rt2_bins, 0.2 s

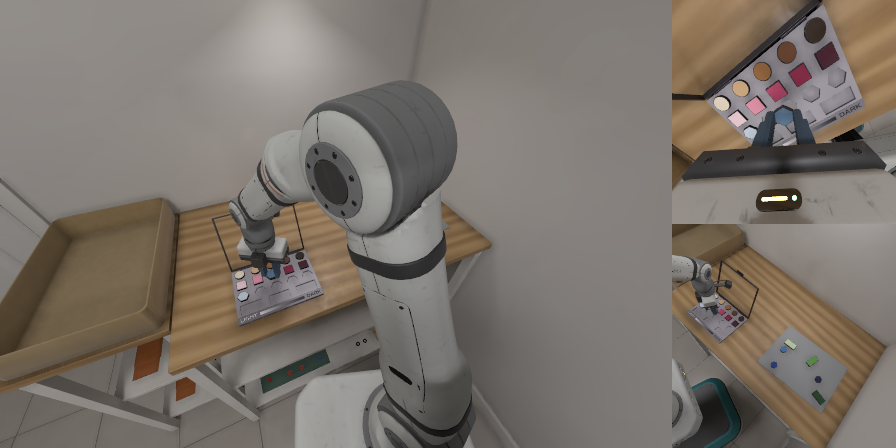R 405 283 864, 0 1 -100, -21 -98 -1, 26. Base. Camera 6 142 1408, 72 -7 -69, -9 -100 0

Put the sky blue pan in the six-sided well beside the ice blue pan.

0 117 146 119 128 128 128 205 128 128 128
